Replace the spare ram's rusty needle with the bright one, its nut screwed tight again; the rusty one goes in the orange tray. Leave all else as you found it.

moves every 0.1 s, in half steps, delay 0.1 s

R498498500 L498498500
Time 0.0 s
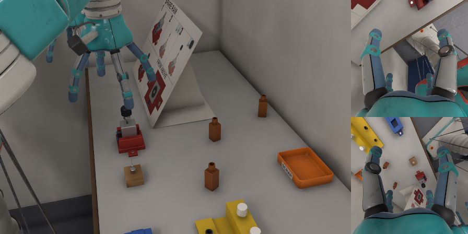C531 R469571397501600500454501589126t500427623i572500623m500572623r428500623e450531329 L434587479499600500545500411126t500573623i573500623m500427623r427500623e404550542

B505500495
B518500483
B533499467
R508500498 L508500498 B544498456
R503500497 B545498454
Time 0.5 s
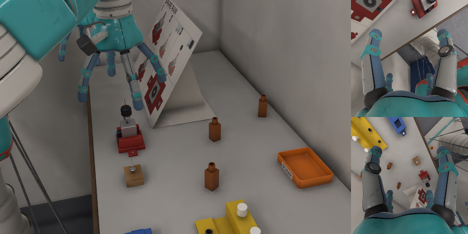C531 R476571394501600500460501592126t500427623i572500623m500572623r428500623e453531328 L445587478499600500540500408126t500573623i573500623m500427623r427500623e415550544

B538498464
B525496485
R496496501 L494496500
hold
hold
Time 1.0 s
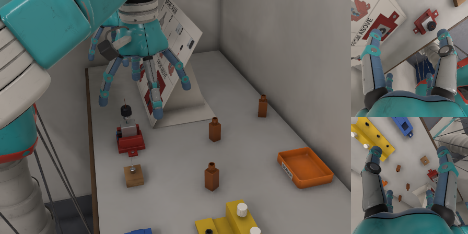C531 R483571390501600500468501595126t500427623i572500623m500572623r428500623e454531326 L461587477499600500531500405126t500573623i573500623m500427623r427500623e441550544

hold
R502498499
hold
hold
hold
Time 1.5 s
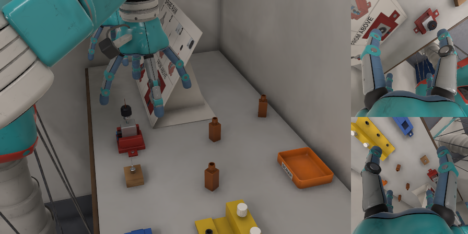C531 R484571390501600500468501595126t500427623i572500623m500572623r428500623e455531326 L461587477499600500531500405126t500573623i573500623m500427623r427500623e441550544

hold
hold
B500500500 E503507
E511530
E522560
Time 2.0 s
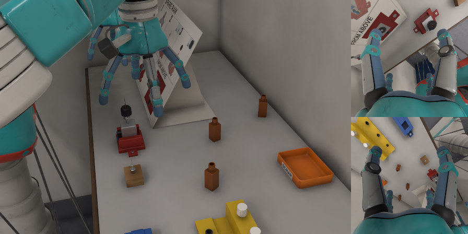C531 R484571390501600500468501595126t500427623i572500623m500572623r428500623e455531326 L461587477499600500531500405126t500573623i573500623m500427623r427500623e441550544

E531585
E534592
E528576
hold
hold
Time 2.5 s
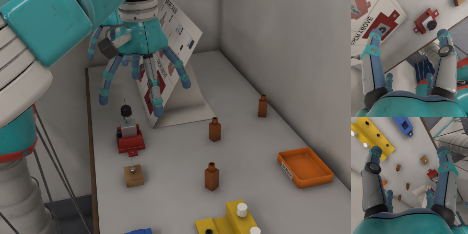C531 R484571390501600500468501595126t500427623i572500623m500572623r428500623e455531326 L461587477499600500531500405126t500573623i573500623m500427623r427500623e441550544

hold
hold
hold
hold
hold
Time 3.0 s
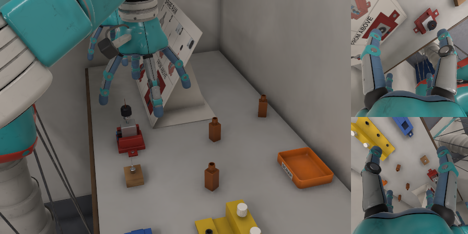C531 R484571390501600500468501595126t500427623i572500623m500572623r428500623e455531326 L461587477499600500531500405126t500573623i573500623m500427623r427500623e441550544

Rt500507500i494500500m500494500r506500500 L499498496500504500500t500493500i493500500m500507500r507500500
Rt500512500i488500500m500488500r512500500 L499500494500510500500t500488500i488500500m500512500r512500500e499486496
Rt500511500 L500502488500518500500t500489500i488500500m500512500r512500500e499478494
Rt500509499i490500499m500490499r510500499 L500502486500526500500t500491500i489500500m500511500r511500500e499472492
Rt500506500i490500500m500490500r510500500 L501504482500532500500t500494500i489500500m500511500r511500500e500474488
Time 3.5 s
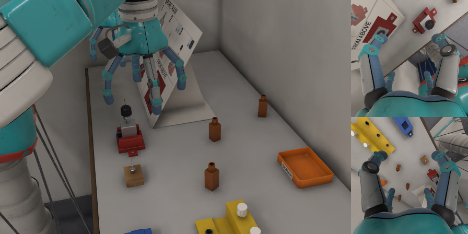C531 R484571390501600500468501595109t500439623i561500624m500561624r439500624e455531326 L461588475499600500522500402109t500561623i561500623m500439623r439500623e441547543

Rt500505500i489500500m500489500r511500500 L500504480500534498500t500495500i489500500m500511500r511500500e503486483
Rt500505500i488500500m500488500r512500500 L500506478500536500500t500495500i489500500m500511500r511500500
Rt500506500i489500500m500489500r511500500 L502504479500536500500t500494500i489500500m500511500r511500500
Rt500507500i489500500m500489500r511500500 L500504480500536500500t500492500i489500500m500511500r511500500
Rt500508500i488500500m500488500r512500500 L500504478500536498500t500492500i488500500m500512500r512500500
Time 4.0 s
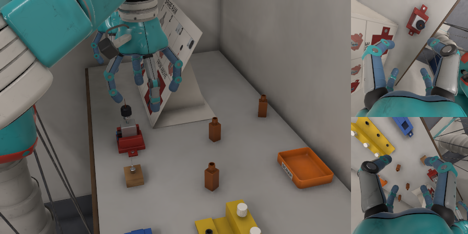C531 R484571390501600500468501595085t500448623i546500623m500546623r454500623e455531326 L462590470499600500489500401084t500552624i545500624m500455624r455500624e442545539

Rt500509500i495500500m500495500r505500500 L500506478500536498500t500491500i495500500m500505500r505500500
Rt500509500i495500500m500495500r505500500 L502506479500536500500t500492500i495500500m500505500r505500500
Rt500510500i496500500m500496500r504500500 L500504480500536500500t500490500i497500500m500503500r503500500
Rt500505499i490500498m500490498r510500498 L500504478500536500500t500495499i489500498m500511498r511500498
Rt500520494i469500488m500469488r531500488 L500504478500536500500t500480494i469500488m500531488r531500488
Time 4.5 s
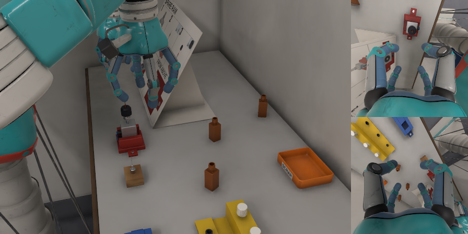C531 R484571390501600500468501595062t500461623i536500623m500536623r464500623e455531326 L462592464500600500456500410062t500539624i536500624m500464624r464500624e444546534

Rt500504499i495500499m500495499r505500499 L502506479500536500500t500496499i495500499m500505499r505500499
Rt500500501i507500502m500507502r493500502 L502506479500536498500t500500501i508500502m500492502r492500502
L500506480500536498500
L501506482500536500500
L501508482500536500500
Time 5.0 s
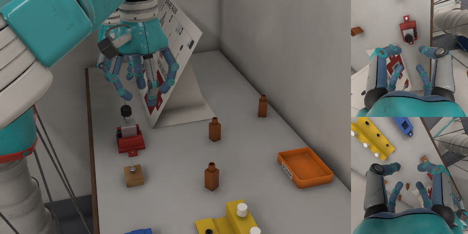C531 R484571390501600500468501595053t500466623i532500623m500532623r468500623e455531326 L463594458500600500429500430053t500534623i532500623m500468623r468500623e445548528

Ri502500500m500502500r498500500 L499516484500530500500
L499522484500522500500
L500524490500512500500
L499520496
L498514498
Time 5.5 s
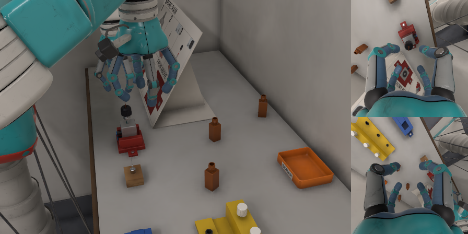C531 R484571390501600500468501595056t500465623i535500623m500535623r465500623e455531326 L464600455500600500416500446056t500535623i535500623m500465623r465500623e446552524

L498506498
hold
hold
L500498500
hold
hold
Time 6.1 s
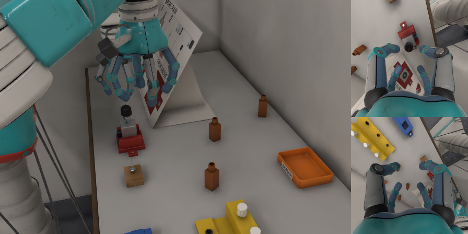C531 R484571390501600500468501595056t500465623i535500623m500535623r465500623e455531326 L464601455500600500416500446056t500535623i535500623m500465623r465500623e446553524

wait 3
R498496498 L496494499
R496494499
hold
hold
R500498500
Rt500504500i496500500m500496500r504500500 L500500500t500495500i495500500m500505500r505500500
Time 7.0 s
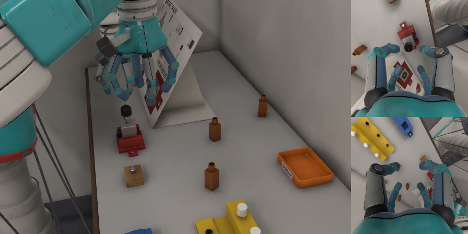C531 R483570390501600500468501595056t500465623i535500623m500535623r465500623e455531326 L463601454500600500416500446056t500535623i535500623m500465623r465500623e446552524

Rt500512500i488500500m500488500r512500500 L500510500
L500522500t500495500i495500500m500505500r505500500
Rt500503499i494500499m500494499r506500499 L500538500t500495500i495500500m500505500r505500500
Rt500510496i484500494m500484494r516500494 L502548502t500499500i499500500m500501500r501500500
Rt500502499i497500499m500496499r503500499 L502548502t500493498i490500497m500510497r510500497
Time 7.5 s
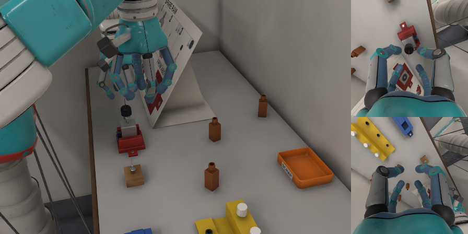C531 R484570390501600500468501595036t500475623i524500623m500524623r476500623e455531326 L464607455500600500416500446043t500528623i529500623m500471623r471500623e446557525

Rt500511497i487500495m500487495r513500495 L500542502t500498500i497500500m500503500r503500500
Rt500498502i505500503m500505503r495500503 L500534500t500492497i489500496m500511496r511500496
Rt500503500i495500499m500495499r505500499 L500526498t500499501i500500501m500500501r500500501
Rt500495502i507500503m500507503r493500503 L498512498t500497501i497500501m500503501r503500501
Rm500505502 Lt500499502
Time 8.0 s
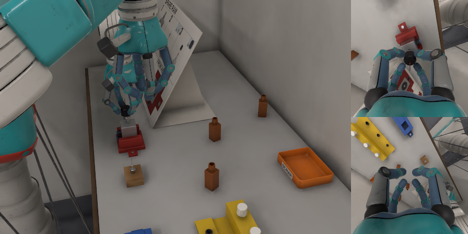C531 R484570390501600500468501595023t500481622i518500621m500517621r482500621e455531326 L464617455500600500416500446029t500522622i521500621m500479621r479500621e446561525

L498498500t500496501i497500501m500503501r503500501
Rt500498501i503500501r497500501 Lt500495500i496500500m500504500r504500500
Lt500494500i495500500m500505500r505500500
Lt500499499i495500500m500505500r505500500
L500496500500494498500t500498499i499500500m500501500r501500500
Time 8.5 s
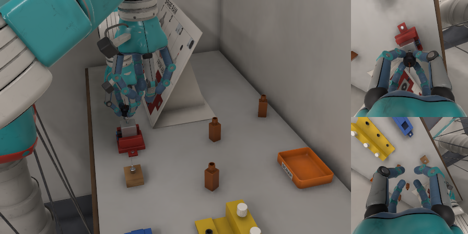C531 R484570390501600500468501595031t500478623i522500623m500522623r478500623e455531326 L464617455500600500416500446024t500519624i519500623m500481623r481500623e446562525

L500498500500456498500t500484492i479500489m500520489r520500489
L500498500498414500500t500469479i462500468m500537469r538500469
L500498500498396500500t500461464i454500445m500545446r546500446
L500496500500392500500t500461462i455500444m500545445r545500444
L500494500500390500500t500462464i455500447m500545447r545500446
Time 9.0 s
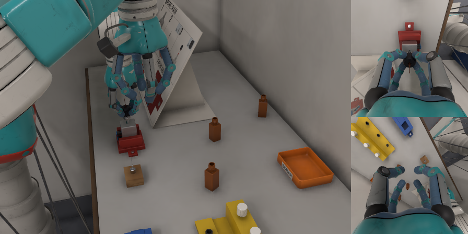C531 R484570390501600500468501595031t500477623i522500623m500522623r478500623e455531326 L464618455500600500453500412019t500517623i516500622m500484622r484500622e446562525

L500494502500390500500e500510498
L500494502500390500500
L500494502500390500500
L500494502500390498500
L500494502500392498500
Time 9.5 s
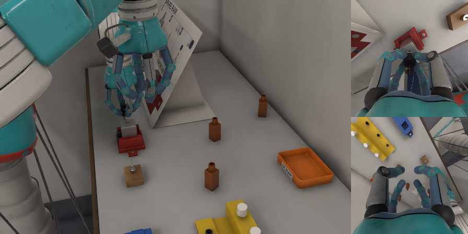C531 R484570390501600500468501595031t500477623i522500623m500522623r478500623e455531326 L464618454500600500559500419019t500516622i516500622m500484622r484500622e446564525

L500494502500392500500
L500494502498390500500
L500494502500390500500
L500494502500390500500e498512502
L500494502500390500500
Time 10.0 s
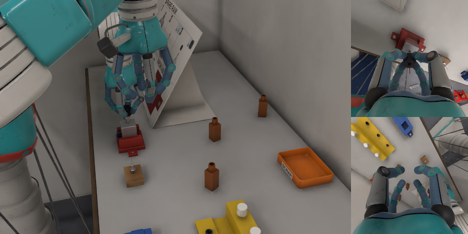C531 R484570390501600500468501595031t500477623i522500623m500522623r478500623e455531326 L464618454500600500600500497019t500516622i516500622m500484622r484500622e446565525

L500494502500390500500
L500494502500392500500
L500494502500392500500
L500494502500392500500
L500494502500398500500t500469476i460500463m500540463r540500462
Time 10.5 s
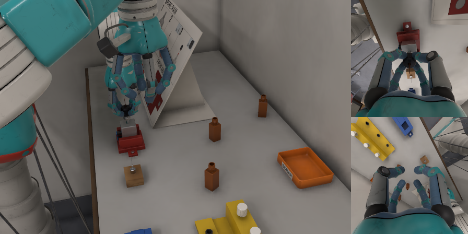C531 R484570390501600500468501595031t500477623i522500623m500522623r478500623e455531326 L464618454500600500555500583019t500516622i516500622m500484622r484500622e446568525

L500494502500436500500t500488494i483500491m500517491r517500491
Lt500501500i500500501m500500501r499500500
L500494502500496498500t500502500i501500500m500498500r498500500
Lt500503500i502500500m500498500r497500500
Lt500503499i503500499m500497499r497500499
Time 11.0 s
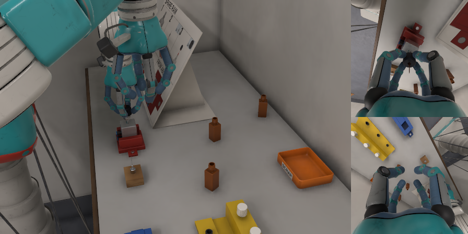C531 R484570390501600500468501595031t500477623i522500623m500522623r478500623e455531326 L464617454500600500510500600023t500518623i519500623m500481623r482500623e446569525

Lt500505500i505500499m500495499r494500500
Li506500500m500494500
L498498498500530500500t500504501i504500501m500496501r496500501
L498498498500574500500
L498498500502602500500
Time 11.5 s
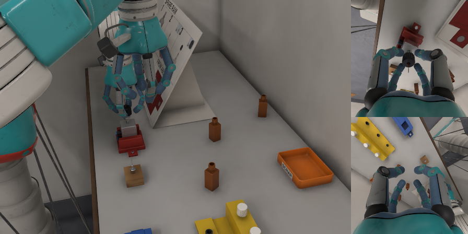C531 R484570390501600500468501595031t500477623i522500623m500522623r478500623e455531326 L464617455501600500518500598035t500524623i525500623m500475623r476500622e446568525

L498496500502610500500
L498496498500610500500e500498500
L498498500500610500500
L498498500502610500500
L498498500502610500500
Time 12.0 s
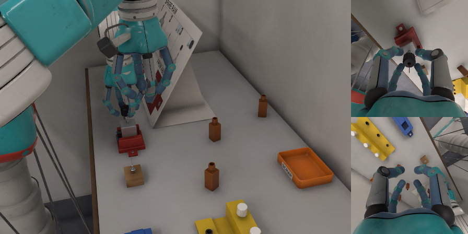C531 R484570390501600500468501595031t500477623i522500623m500522623r478500623e455531326 L464617455500600500592500539037t500525623i525500623m500475623r475500623e446566525

L498498498500610500500
L498496498500612500500
L498496500500610498500
L498498500500610498500
L498498500502610500500
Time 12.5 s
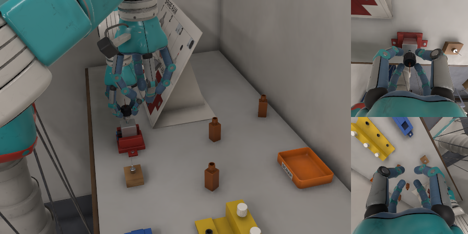C531 R484570390501600500468501595031t500477623i522500623m500522623r478500623e455531326 L464617455500600500575499434037t500525623i525500623m500475623r475500623e446564525

L500498500502612500500
L500496498500612500500
L498496500500610500500
L498498500500610500500
L498498500500610500500
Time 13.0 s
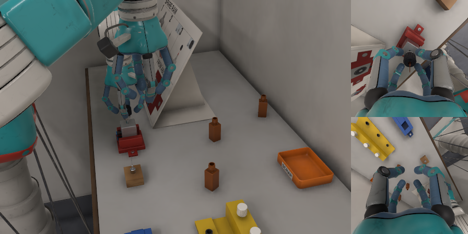C531 R484570390501600500468501595031t500477623i522500623m500522623r478500623e455531326 L464617455500600500481500402037t500525623i525500623m500475623r475500623e446562525

L498498500502610500500
L498498498502610498500
L498498498500610500500
L500496500500610500500
L500496500500610500500
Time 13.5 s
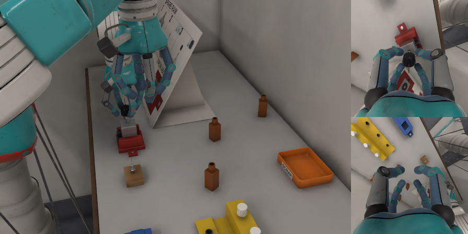C531 R484570390501600500468501595031t500477623i522500623m500522623r478500623e455531326 L464617455500600500410500456037t500525623i525500623m500475623r475500623e446561525

L498498500502610500500
L498498500502610500500
L498496498500610500500t500499500i499500500m500501500
L498496498500610500500t500495500i494500500m500505500r504500500
L498498500500610500500
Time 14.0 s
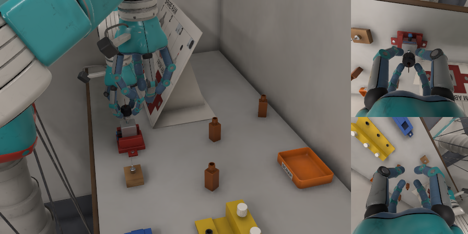C531 R484570390501600500468501595031t500477623i522500623m500522623r478500623e455531326 L464617455500600500416500554037t500525623i525500623m500475623r475500623e446560525

L500498500500582500500t500495500i494500500m500505500r505500500
L500498500500538498500t500495500i494500500m500506500r505500500
Lt500495500i494500500m500506500r505500500
L498498500502500500500t500495500i496500500m500503500r505500500
Lt500499499i496500498m500504498r502500499
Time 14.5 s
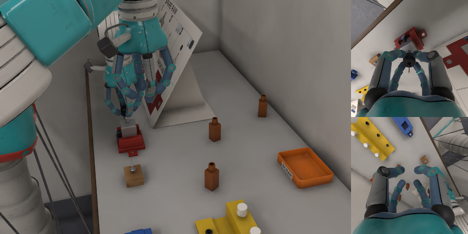C531 R484570390501600500468501595031t500477623i522500623m500522623r478500623e455531326 L464617455501600499459501591023t500518624i518500624m500481624r481500623e446559525

L498498500500500500500t500490494i484500491m500517491r514500492
L498498500500472500500t500483489i473500482m500528483r525500484e500510500
L498498500500428500500t500479487i468500478m500532478r530500479
L498496498498398500500i469500479r529500481
L498496498498390500500t500486493i477500487m500523487r521500489
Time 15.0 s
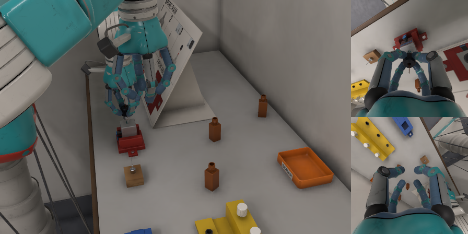C531 R484570390501600500468501595031t500477623i522500623m500522623r478500623e455531326 L464617455500600500430500572020t500516622i516500623m500482623r483500622e446561525

L500496498500390500500i478500487
L500496498500390500500
L500496500500390500500r521500488
L500496500498390500500
L500496500498390500500
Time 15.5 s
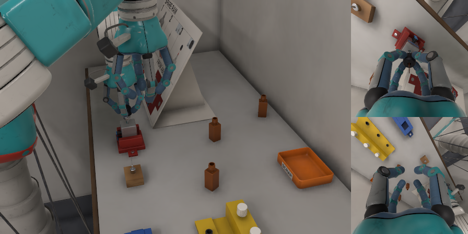C531 R484570390501600500468501595031t500477623i522500623m500522623r478500623e455531326 L464617454500600500401500488020t500516622i517500623m500482623r483500622e446561525

L500496500500388500500e500512498
L500496500500390500500
L500496500500390500500t500484491i476500486m500524486r523500487
L500496500500390500500t500485492i478500487m500523487r521500488
L500496500500388500500t500484491i476500486m500524486r523500487
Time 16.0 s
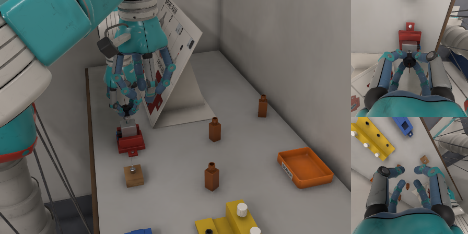C531 R484570390501600500468501595031t500477623i522500623m500522623r478500623e455531326 L464617454500600500459500409020t500516623i516500623m500482623r483500622e446562525

L500496500498388498500t500486492i478500487m500523487r521500488
L500496500498390498500
L500496502500388500500
L500496502500390500500
L500496502500390500500t500484491i476500486m500524486r523500487
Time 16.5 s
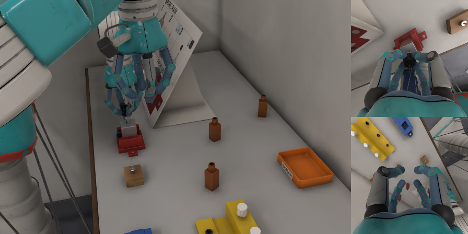C531 R484570390501600500468501595031t500477623i522500623m500522623r478500623e455531326 L464617454500600500565500424020t500516622i516500623m500482623r483500622e446563525

L500496502500390500500t500483490i474500483m500527483r525500484
L500496502500390500500t500481488i471500481m500530481r528500482e500514498
L498496502500390500500t500480487i470500479m500531479r529500480
L498496502498388500500t500480488
L498496502500390500500i470500480
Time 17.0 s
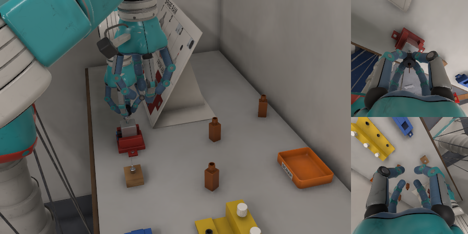C531 R484570390501600500468501595031t500477623i522500623m500522623r478500623e455531326 L464617455500600500599500517020t500516622i516500623m500482623r483500622e446566525

L498496500500390500500
L498496500500388500500
L498496500500390500500
L498496500500390500500t500486493i478500488m500523487r521500489
L498496500500418500500t500493497i489500495m500512495r511500495
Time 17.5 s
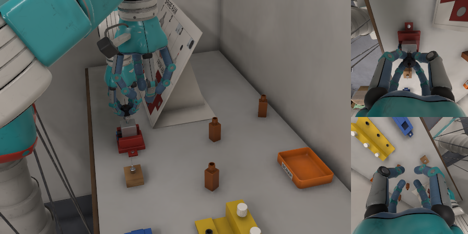C531 R484570390501600500468501595031t500477623i522500623m500522623r478500623e455531326 L464617455500600500546500589020t500516622i516500623m500482623r483500622e446567525

L498496500500462500500t500500499i499500500m500501500r500500501
Lt500501500i501500500m500499500r499500500
Lt500502499i502500499m500498499r498500499
Lt500503500i503500499m500497499r497500499
Lt500506500i507500499m500495499r494500499
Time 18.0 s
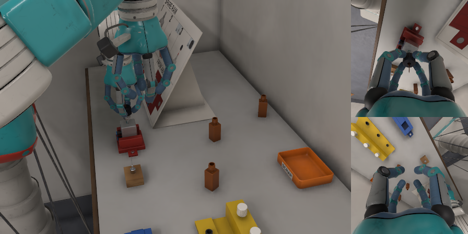C531 R484570390501600500468501595031t500477623i522500623m500522623r478500623e455531326 L464617455500600500510500599025t500518622i519500624m500480624r481500623e446568525

Lt500506501m500495500r494500501
L498496500500514500500r496500501
L498496500500556500500
L498498498500592500500t500501500
L500498498500606500500
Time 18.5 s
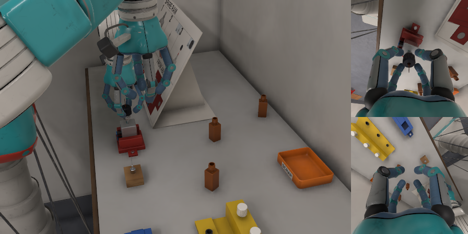C531 R484570390501600500468501595031t500477623i522500623m500522623r478500623e455531326 L464617455500600500537500593036t500524623i525500623m500475623r475500623e446567525

L500498500500612498500
L498498500500610498500
L498496500502610500500
L500496498502610500500
L500498498500612500500
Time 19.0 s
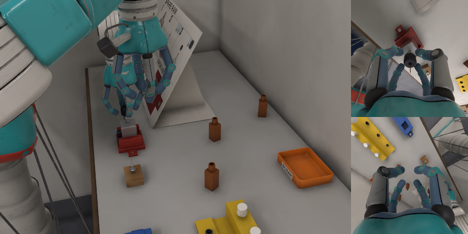C531 R484570390501600500468501595031t500477623i522500623m500522623r478500623e455531326 L464617455500600500596500527037t500525623i526500623m500474623r475500623e446565525

L498498500500610500500
L498496500500610498500
L498496500500612498500e500502500
L498498500502610500500
L498498498502610500500
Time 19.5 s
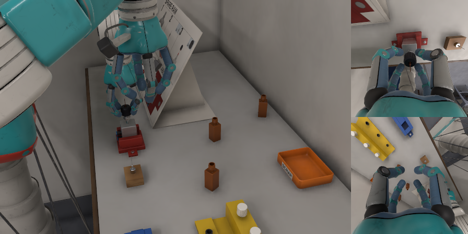C531 R484570390501600500468501595031t500477623i522500623m500522623r478500623e455531326 L464617455500600500565500424037t500525623i526500623m500474623r475500623e446563525

L500498498500610500500
L500498500500610500500
L500498500500612500500
L498496500502610500500
L498496500502610498500
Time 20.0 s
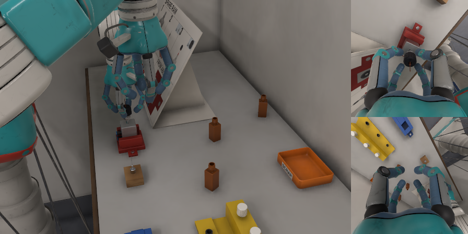C531 R484570390501600500468501595031t500477623i522500623m500522623r478500623e455531326 L464617455500600500469500405037t500525623i526500623m500474623r475500623e446562525

L498498500500612498500
L498498500500612500500
L500498498502610500500
L500498498502610500500
L498498498500610500500
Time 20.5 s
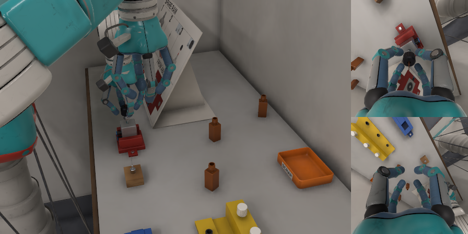C531 R484570390501600500468501595031t500477623i522500623m500522623r478500623e455531326 L464617455501600500402501478037t500525623i526500623m500474623r475500623e446560525

L498496500500610500500
L498496500502610500500
L500498500502610500500t500496500i496500500m500504500r505500500
L500498498500610500500
L498498500500598500500t500496500m500505500r505500500
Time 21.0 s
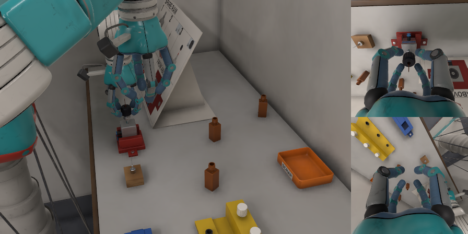C531 R484570390501600500468501595031t500477623i522500623m500522623r478500623e455531326 L464617455500600500423500564036t500524623i525500623m500475623r475500623e446559525

L498496500500556500500t500496500i496500500m500505500r505500500
Lt500496500i496500500m500505500r505500500
Lt500496500m500505500r505500500
Lt500496500i496500500m500501500r503500500
L498498500500486500500t500501500i498500500r500500499
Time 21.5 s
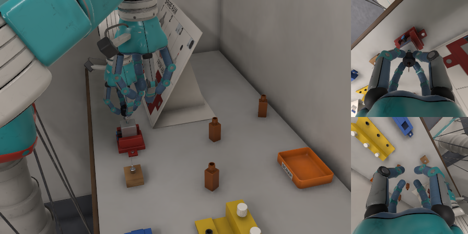C531 R484570390501600500468501595031t500477623i522500623m500522623r478500623e455531326 L464617455500600500459500591024t500518623i520500623m500480624r482500624e446559525

L498498498500446500500t500494497i491500496m500511495r511500495e500508500
L498498498500408500500t500486492i480500489m500523487r523500487
L498498498500392500500t500481489i475500485m500528483r528500483
L498498498500390500500t500485492i480500489m500523488r523500487
L498496498500390500500m500522488
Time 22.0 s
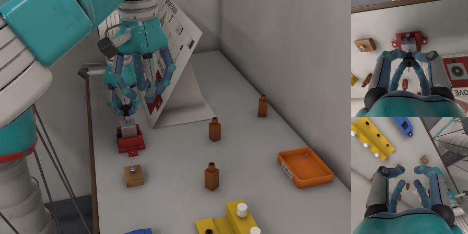C531 R484570390501600500468501595031t500477623i522500623m500522623r478500623e455531326 L464617455500600500416500555021t500516622i518500622m500482623r484500623e446560525

L498496498498388500500
L498496498498390500500
L498496498498388500500e500510500
L500496498500390500500
L500496498500390500500
